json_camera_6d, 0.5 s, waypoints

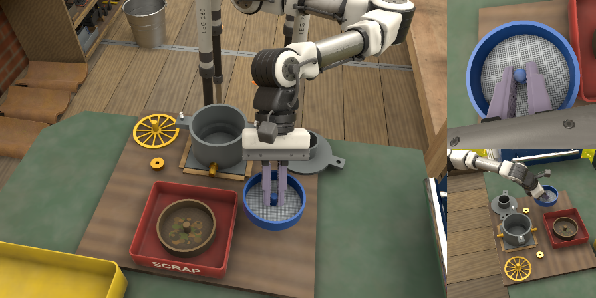R 89 86 660, 1 97 22, -100 0 4, 13. Camera 665, -3 -64 -77
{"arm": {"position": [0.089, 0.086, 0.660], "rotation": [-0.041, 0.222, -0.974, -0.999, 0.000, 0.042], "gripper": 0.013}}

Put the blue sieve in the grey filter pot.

{"arm": {"position": [0.042, -0.017, 0.667], "rotation": [-0.107, 0.219, -0.970, -0.993, -0.073, 0.093], "gripper": 0.008}}
